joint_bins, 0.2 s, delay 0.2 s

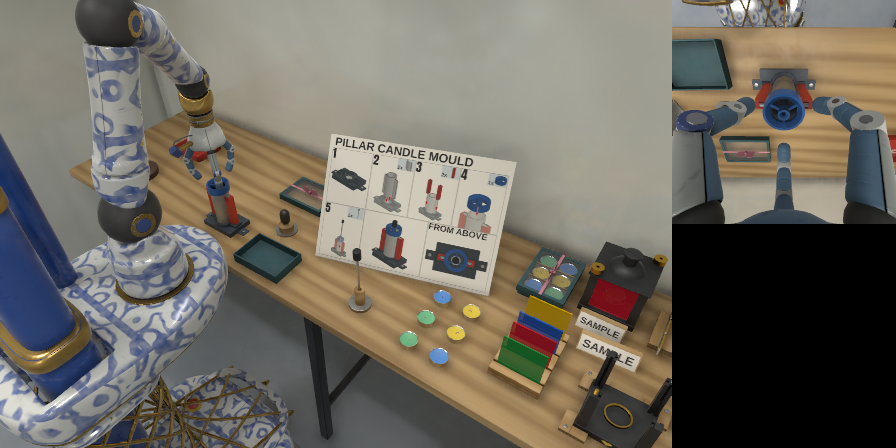R joints 8 10 35 130 -8 43 -28, 355 137 160, -1 0 -100, 49 87 -1, 73, tips 0 -45 146, 39 22 146, -38 22 146. Torso joints 519. Base. Camera -268 -789 885, 58 50 -65, 62 -79 -5

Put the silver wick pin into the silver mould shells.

143 115 122 125 139 141 100 81 128 133 128 124 126 128 132 126 128 128 128 128 128
